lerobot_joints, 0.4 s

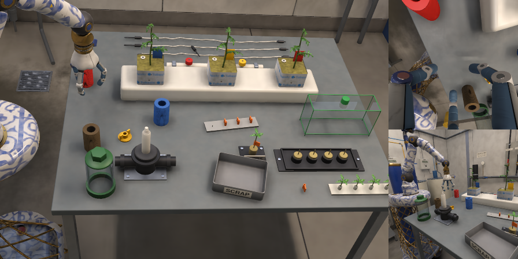R joints -18 20 16 117 -8 44 92, 396 206 136, 0 -1 -100, 61 -80 1, 70, tips 0 -43 146, 37 21 146, -37 21 147. Torso joints 588. Base. Camera 401 -1164 1326, 20 67 -72, 98 -19 9
{"j1.pos": -18.4, "j2.pos": 19.7, "j3.pos": 15.6, "j4.pos": 117.1, "j5.pos": -8.2, "j6.pos": 44.4, "j7.pos": 91.8, "grip.pos": 49, "thumb_x.pos": 0.0, "thumb_y.pos": -42.8, "thumb_z.pos": 146.0, "index_x.pos": 37.1, "index_y.pos": 21.4, "index_z.pos": 146.4, "middle_x.pos": -37.1, "middle_y.pos": 21.4, "middle_z.pos": 146.5, "t1.pos": 588.4, "forward.pos": 0.0, "left.pos": 0.0, "turn_left.pos": 0.0}

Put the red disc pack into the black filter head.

{"j1.pos": -29.9, "j2.pos": 27.9, "j3.pos": 16.0, "j4.pos": 104.0, "j5.pos": -10.2, "j6.pos": 49.3, "j7.pos": 103.5, "grip.pos": 50, "thumb_x.pos": 0.0, "thumb_y.pos": -43.7, "thumb_z.pos": 146.0, "index_x.pos": 38.2, "index_y.pos": 22.0, "index_z.pos": 146.3, "middle_x.pos": -37.4, "middle_y.pos": 22.1, "middle_z.pos": 146.5, "t1.pos": 588.4, "forward.pos": -0.1, "left.pos": 0.0, "turn_left.pos": 0.0}
